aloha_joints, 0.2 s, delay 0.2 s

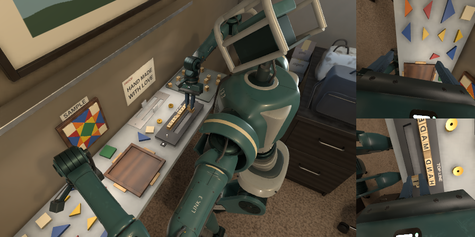R joints 107 45 -116 128 -78 58 -14, 319 -103 77, -11 27 -96, 99 0 -12, 17. L joints 97 95 -85 109 -87 101 -84, 335 484 164, 1 0 -100, 99 -16 1, 110. Torso joints 336. Base. Camera -19 585 802, 35 -59 -73, -87 -50 -1
[1.690, 1.653, -1.485, 1.907, -1.516, 1.759, -1.474, 1.00, 1.860, 0.789, -2.023, 2.234, -1.369, 1.013, -0.241, 0.15, 0.336, 0.000, 0.000, 0.000]

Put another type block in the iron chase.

[1.690, 1.653, -1.484, 1.906, -1.516, 1.760, -1.474, 1.00, 1.850, 0.786, -2.027, 2.233, -1.384, 1.004, -0.237, 0.08, 0.336, 0.000, 0.000, 0.000]
